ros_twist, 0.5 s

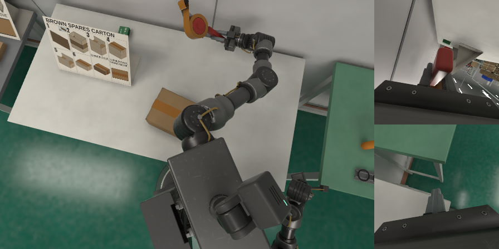R 469 -104 143, 50 -6 -86, -14 -99 -1, 0. L 380 714 165, -71 67 -22, -65 -74 -15, 22. Base. Camera -6 106 1271, 8 20 -98, 93 -37 0

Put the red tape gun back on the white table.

right_twist: {linear: {x: 0.000, y: 0.000, z: 0.000}, angular: {x: 0.00, y: 0.00, z: 0.00}}
right_gripper: {position: 0.000}
left_twist: {linear: {x: -0.089, y: 0.057, z: -0.069}, angular: {x: -0.50, y: -0.45, z: 0.28}}
left_gripper: {position: 0.000}
cmd_vel: {linear: {x: 0.000, y: 0.000}, angular: {z: 0.000}}
